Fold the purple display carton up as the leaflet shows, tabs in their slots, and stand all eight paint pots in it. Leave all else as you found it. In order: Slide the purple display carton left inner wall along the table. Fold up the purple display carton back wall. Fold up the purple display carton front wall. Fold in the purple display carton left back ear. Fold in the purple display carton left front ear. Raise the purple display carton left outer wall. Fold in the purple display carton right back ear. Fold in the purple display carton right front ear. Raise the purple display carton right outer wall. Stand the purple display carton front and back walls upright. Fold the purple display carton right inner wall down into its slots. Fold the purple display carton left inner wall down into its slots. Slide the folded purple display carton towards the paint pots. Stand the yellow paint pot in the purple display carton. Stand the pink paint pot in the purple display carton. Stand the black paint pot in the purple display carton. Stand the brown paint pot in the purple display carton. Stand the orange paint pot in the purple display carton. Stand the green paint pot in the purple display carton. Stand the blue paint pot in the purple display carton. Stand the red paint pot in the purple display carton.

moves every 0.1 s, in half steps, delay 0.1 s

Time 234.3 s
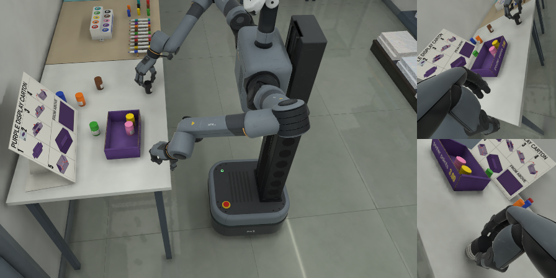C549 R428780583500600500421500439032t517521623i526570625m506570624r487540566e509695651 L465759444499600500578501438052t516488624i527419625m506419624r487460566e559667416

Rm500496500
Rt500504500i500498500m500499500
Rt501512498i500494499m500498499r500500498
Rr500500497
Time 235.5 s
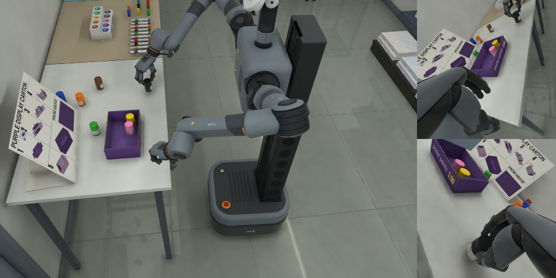C549 R428775583500600500421500439028t516523623i525568625m506567624r487540560e511692652 L465759444499600500578501438052t516488624i527419625m506419624r487460566e559667416

R510412449500496500500t502517496i499491498
R514434429500496500500r500501499
R516456413500496500500
R517476401500494500500i499490498m500492497r500501499
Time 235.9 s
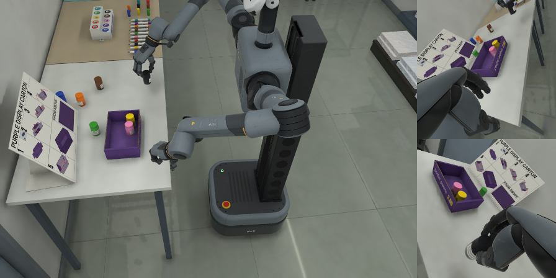C549 R431757573499600500422499438028t516523623i525569625m506567624r487541558e511687651 L465759444499600500578501438052t516488624i527419625m506419624r487460566e559667416

R517490399500494500500
R511498398500496500500e433508460
R503498396500496500500e427510450
R493500396500494500500e425516442
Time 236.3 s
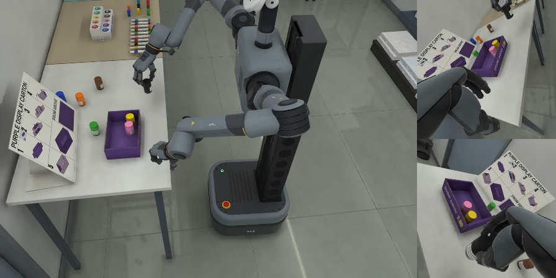C549 R434754551500600500424500435028t516523623i525568625m506567624r486542557e498689644 L465759444499600500578501438052t516488624i527419625m506419624r487460566e559667416

R486500398500494500500e427516432
R476498400e431514425
R469498403498496502500e439514424
R462500405498494502500e445512418
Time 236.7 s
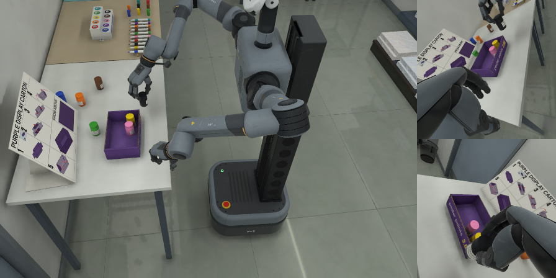C549 R431754530500600501426501432028t516523623i525568625m506567624r486542557e483691629 L465759444499600500578501438052t516488624i527419625m506419624r487460566e559667416

R456500408500494502500
R453504409500494502500
R454512414
R465542437500496502500
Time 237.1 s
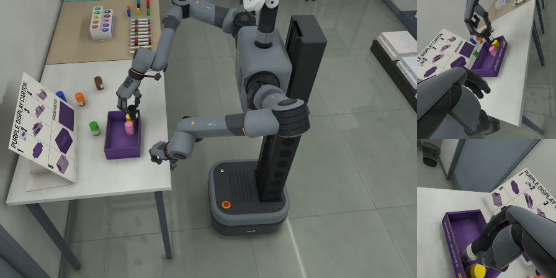C549 R423754509500600500429500429028t516523623i525568625m506567624r486542557e472694610 L465759444499600500578501438052t516488624i527419625m506419624r487460566e559667416

R479572464500494502500
R491588488e493544478
R496588499498498502500e498542489
R499576504t503517496r500501500
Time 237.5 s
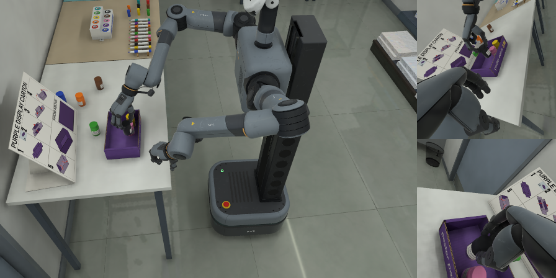C549 R418767499500600501432501427028t516523623i525568625m506567624r486542557e469702599 L465759444499600500578501438052t516488624i527419625m506419624r487460566e559667416

R499560504
R502536502
hold
hold
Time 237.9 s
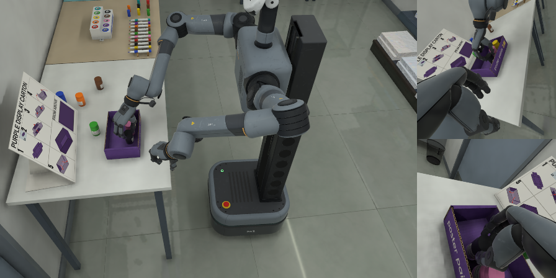C549 R417780499500600500432500427028t517523623i525568625m506567624r486543557e469709598 L465759444499600500578501438052t516488624i527419625m506419624r487460566e559667416

hold
Rt502513497i499493498m500495498
R500500500t501504499i500497499m500498499
Rt500499500i500501500m500501500
R500494500t500499500i500501500m500501500
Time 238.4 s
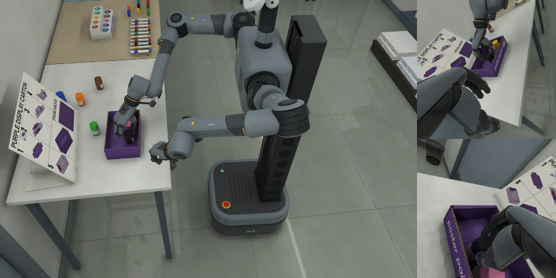C549 R417780499500600500432499427029t517522623i525569625m506567624r486543557e469709598 L465759444499600500578501438052t516488624i527419625m506419624r487460566e559667416

R500476500t500499500i500502500m500502500
R497454505t500498500i500503500m500502500
R482444533500504500500t500495500i501507500m500506500r500499501
R466448560500510500500t500490500i501511500m500511500r500499505
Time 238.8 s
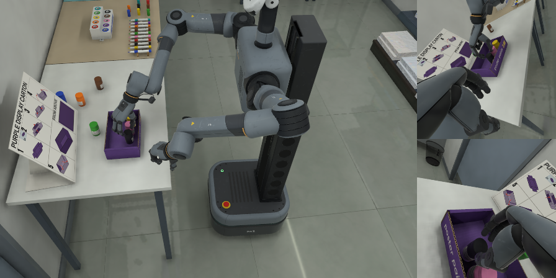C549 R417773500499600500432499427034t517520623i526572625m506570624r486543557e469707599 L465759444499600500578501438052t516488624i527419625m506419624r487460566e559667416

R453462581500516498500t500493500m500510500e512470546
R449480589500518498500i500505500r500499505e513474542
R446490592500520500500i500501500r500499505
R446496592500520500500
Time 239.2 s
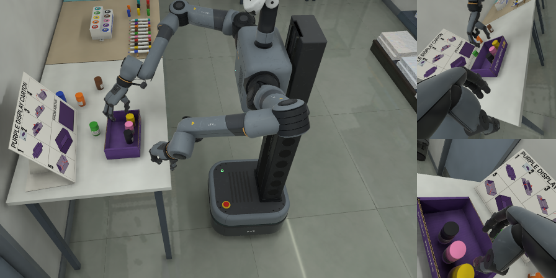C549 R406766518500600500424500436051t517513624i527581625m506580624r487542562e471701608 L465759444499600500578501438052t516488624i527419625m506419624r487460566e559667416

R448498591500518500500r500499503
R446498592500518500500r500499502
R448500593502520500500
R446500592502520500500e512492521
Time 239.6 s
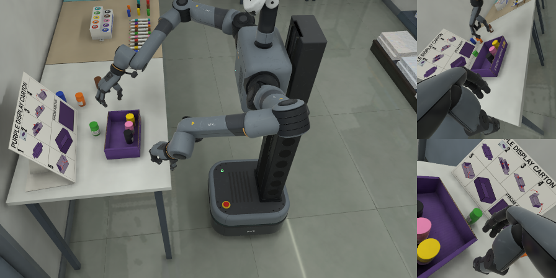C549 R395766537500600499415500447052t517512623i527581625m506581624r487540566e474700616 L465759444499600500578501438052t516488624i527419625m506419624r487460566e559667416

R446500590500518500500
R446498590500518500500
R448500591500520500500
R448500593500520500500
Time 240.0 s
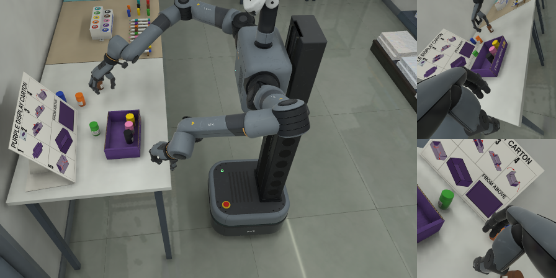C549 R383766557500600500409500460052t517512623i527581625m506581624r487540567e476700620 L465759444499600500578501438052t516488624i527419625m506419624r487460566e559667416

R448502593500520500500
R446504590502518502500e494508490
R447514588502518502500e491510484
R453518581502516500500
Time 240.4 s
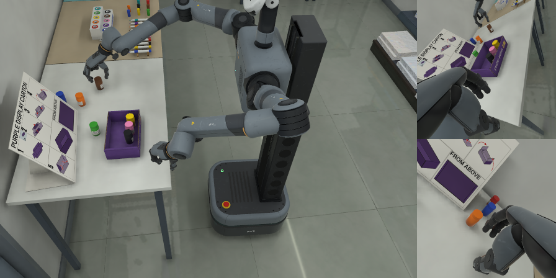C549 R371767577500600500404500473052t517512623i527581625m506581624r487540567e476702620 L465759444499600500578501438052t516488624i527419625m506419624r487460566e559667416

R472514551500510500500
hold
hold
hold
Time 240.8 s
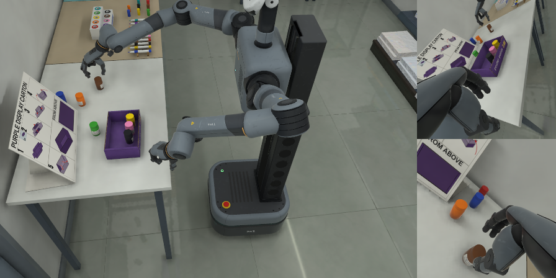C549 R366769586500600499402500479052t517512623i527581625m506581624r487540567e474705617 L465759444499600500578501438052t516488624i527419625m506419624r487460566e559667416

hold
hold
R495518511t500505500i500495500m500495500
R493536521
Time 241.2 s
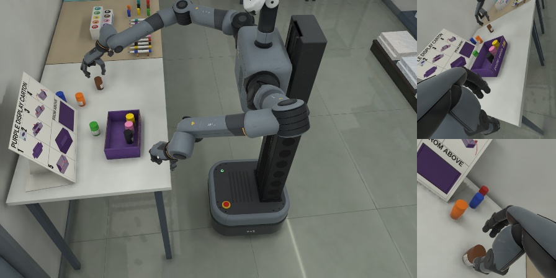C549 R366769586500600500402500479052t517513623i527581625m506581624r487540567e474704617 L465759444499600500578501438052t516488624i527419625m506419624r487460566e559667416

R494546515t500505500i500495500
R497544505t500504500i499495500m500496500
R500530500t500504500i499494500m500496500
R500514500t500504500i499494500m500496500
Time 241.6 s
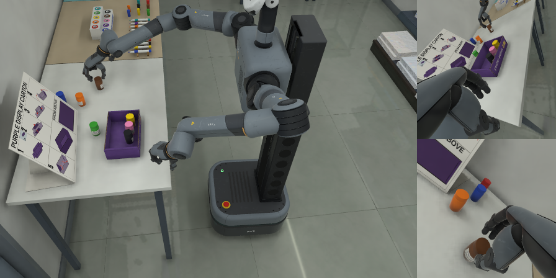C549 R365779588500600500402500479039t517518624i526574625m506574624r487540567e474710615 L465759444499600500578501438052t516488624i527419625m506419624r487460566e559667416

R500504500t500504500i499494500m500496500
Rt500504500i499494500m500496501
R500504500t500504500i499494500m500496501
Rt500499500i500499499m500495500
